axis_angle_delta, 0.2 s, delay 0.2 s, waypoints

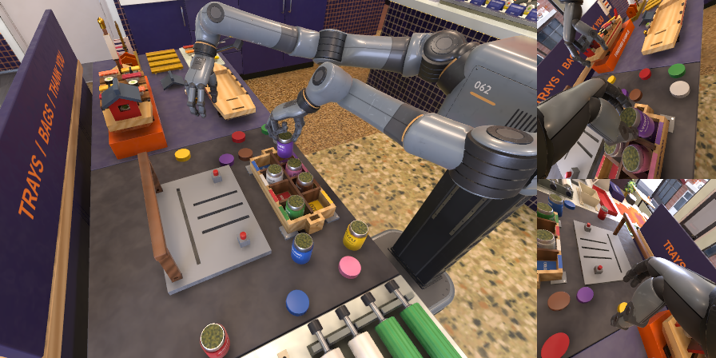R 654 -501 190, 0 1 -100, 72 70 1, 69, tips 17 4 124, 27 89 125, 6 89 124, -13 40 67. L 472 -330 137, 0 0 -100, -70 72 0, 37, tips 17 -19 124, 26 -73 125, 6 -72 125, -14 -43 57. Base. Camera 791 221 620, -30 -62 -73, -90 43 1

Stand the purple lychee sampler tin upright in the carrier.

right position: 0.0 0.1 0.0; rotation: -0.69 0.32 -0.65 0.2; gripper: 6.9; thumb: 0.0 0.0 0.0; index: 0.0 0.0 0.0; middle: 0.0 0.0 0.0; ring: 0.0 0.0 -0.1
left position: -0.1 0.1 -0.2; rotation: -0.01 -1.00 0.00 2.5; gripper: 2.3; thumb: 0.2 -2.7 -0.7; index: -0.1 1.4 -0.3; middle: 0.0 1.4 -0.5; ring: 0.0 0.1 0.1
base: 0.0 0.0 0.0
